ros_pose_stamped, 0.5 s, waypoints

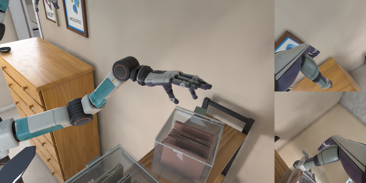R 492 -720 1727, 9 -76 -64, 29 -59 75, 93, tips 63 -7 114, 21 73 123, 4 131 113, -15 128 107, -33 112 90. L 496 196 1841, 1 0 -100, -100 0 -1, 93, tips 15 10 122, 21 -103 119, 4 -105 123, -13 -106 119, -28 -101 98. Camera 40 -934 2066, 61 57 -56, 70 -71 5
right_pose: {position: {x: 0.4925, y: -0.7200, z: 1.7269}, orientation: {x: 0.893, y: 0.154, z: -0.022, w: 0.423}}
right_gripper: {position: 0.0931}
right_thumb: {thumb_x: 0.0630, thumb_y: -0.0074, thumb_z: 0.1141}
right_index: {index_x: 0.0212, index_y: 0.0730, index_z: 0.1228}
right_middle: {middle_x: 0.0037, middle_y: 0.1309, middle_z: 0.1131}
right_ring: {ring_x: -0.0149, ring_y: 0.1281, ring_z: 0.1067}
right_little: {little_x: -0.0334, little_y: 0.1124, little_z: 0.0905}
left_pose: {position: {x: 0.4957, y: 0.1965, z: 1.8409}, orientation: {x: -0.708, y: 0.706, z: -0.003, w: 0.002}}
left_gripper: {position: 0.0931}
left_thumb: {thumb_x: 0.0150, thumb_y: 0.0097, thumb_z: 0.1220}
left_index: {index_x: 0.0213, index_y: -0.1034, index_z: 0.1191}
left_middle: {middle_x: 0.0040, middle_y: -0.1049, middle_z: 0.1229}
left_ring: {ring_x: -0.0126, ring_y: -0.1056, ring_z: 0.1194}
left_little: {little_x: -0.0284, little_y: -0.1015, little_z: 0.0984}

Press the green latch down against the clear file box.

right_pose: {position: {x: 0.5225, y: -0.7324, z: 1.6842}, orientation: {x: 0.900, y: 0.208, z: -0.005, w: 0.383}}
right_gripper: {position: 0.0926}
right_thumb: {thumb_x: 0.0633, thumb_y: -0.0077, thumb_z: 0.1141}
right_index: {index_x: 0.0212, index_y: 0.0729, index_z: 0.1227}
right_middle: {middle_x: 0.0038, middle_y: 0.1310, middle_z: 0.1138}
right_ring: {ring_x: -0.0149, ring_y: 0.1280, ring_z: 0.1065}
right_little: {little_x: -0.0328, little_y: 0.1116, little_z: 0.0905}
left_pose: {position: {x: 0.4963, y: 0.1961, z: 1.8412}, orientation: {x: -0.708, y: 0.707, z: -0.001, w: 0.000}}
